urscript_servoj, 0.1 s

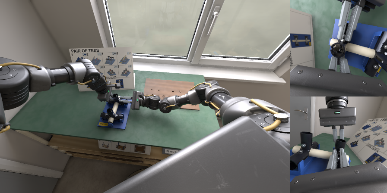R joints 51 37 -102 84 32 15 -143, 587 -85 82, 53 85 0, 77 -47 43, 10. L joints 95 -6 -125 67 -44 10 -133, 620 -33 83, 17 -21 -96, -82 51 -26, 8. Torso joints 764. Base. Camera 120 -32 654, 57 -27 -77, -43 -90 0
servoj([0.8848, 0.6426, -1.7767, 1.4700, 0.5642, 0.2701, -2.5026]) # right
rq_move(233) # right
servoj([1.6524, -0.0981, -2.1773, 1.1655, -0.7763, 0.1764, -2.3249]) # left
rq_move(236) # left
set_torso([0.764])
set_base([0.000, 0.000, 0.0000])

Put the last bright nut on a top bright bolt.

servoj([0.8518, 0.6468, -1.7080, 1.4709, 0.5138, 0.2866, -2.2576]) # right
rq_move(234) # right
servoj([1.6520, -0.0987, -2.1762, 1.1659, -0.7754, 0.1765, -2.3241]) # left
rq_move(254) # left
set_base([0.000, 0.000, 0.0002])
